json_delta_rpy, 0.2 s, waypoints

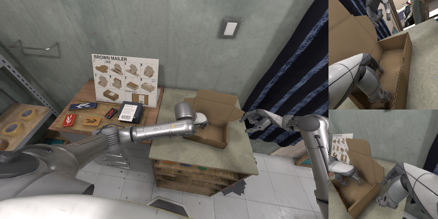R 580 -273 985, -20 58 -79, 94 33 1, 24, tips 14 23 134, 17 79 135, 7 47 81, -11 43 71. L 556 -61 886, 1 0 -100, -65 76 -1, 41, tips 12 -12 134, 16 -91 135, 7 -47 80, -11 -43 71. Base. Head 15 50. Camera 125 20 1540, 62 17 -77, 26 -97 0

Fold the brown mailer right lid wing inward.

{"right": {"position": {"x": 32.0, "y": -2.4, "z": 3.0}, "rotation": {"roll": 5.2, "pitch": 2.0, "yaw": -8.2}, "grip": 0.24, "thumb": {"thumb_x": 0.2, "thumb_y": 0.2, "thumb_z": 0.0}, "index": {"index_x": -0.6, "index_y": -0.6, "index_z": 0.0}, "middle": {"middle_x": -0.3, "middle_y": 0.3, "middle_z": -0.6}, "ring": {"ring_x": 0.0, "ring_y": -0.1, "ring_z": 0.0}}, "left": {"position": {"x": -0.8, "y": 1.6, "z": -14.2}, "rotation": {"roll": 1.3, "pitch": 1.2, "yaw": 0.1}, "grip": 0.25, "thumb": {"thumb_x": 0.8, "thumb_y": -6.1, "thumb_z": 0.0}, "index": {"index_x": 0.8, "index_y": -3.5, "index_z": 0.5}, "middle": {"middle_x": 0.0, "middle_y": 0.0, "middle_z": 0.1}, "ring": {"ring_x": 0.0, "ring_y": -0.2, "ring_z": 0.5}}}
